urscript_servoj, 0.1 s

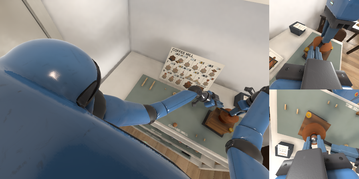R joints 1 46 57 0 -104 137, 681 -229 223, -2 0 -100, -66 75 1, 23. L joints -21 29 65 47 -47 -55, 678 -143 219, 47 -76 -45, -85 -53 1, 7. Torso joints 729. Base. Camera 82 47 882, 40 37 -84, 67 -74 0
servoj([0.0205, 0.8068, 0.9963, -0.0049, -1.8203, 2.3964]) # right
rq_move(193) # right
servoj([-0.3671, 0.5065, 1.1338, 0.8290, -0.8232, -0.9549]) # left
rq_move(237) # left
set_torso([0.729])
set_base([0.000, 0.000, 0.0000])

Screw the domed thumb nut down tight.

servoj([0.0253, 0.8098, 0.9891, 0.0112, -1.8212, 2.8578]) # right
rq_move(166) # right
servoj([-0.3677, 0.5064, 1.1340, 0.8263, -0.8208, -0.9525]) # left
rq_move(255) # left
set_base([0.000, 0.000, -0.0002])
